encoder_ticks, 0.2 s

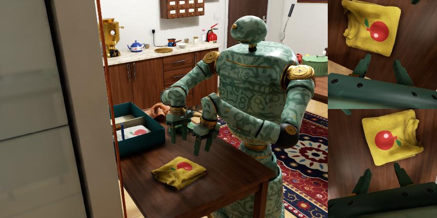R joints 69 19 -55 99 107 -133 21, 522 -66 902, 13 13 -98, 99 0 14, 56. L joints 71 21 -58 100 107 -129 20, 519 70 900, 13 -13 -98, -99 0 -13, 56. Torso joints 262. Base. Camera 1277 771 1520, -58 -72 -38, -76 64 -5
2837,2266,1427,3179,3263,533,2290,56,2859,2291,1390,3188,3262,580,2279,56,262,0,0,2048

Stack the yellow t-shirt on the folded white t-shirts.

2824,2263,1428,3176,3244,541,2280,56,2846,2289,1391,3186,3245,589,2269,56,262,0,0,2048
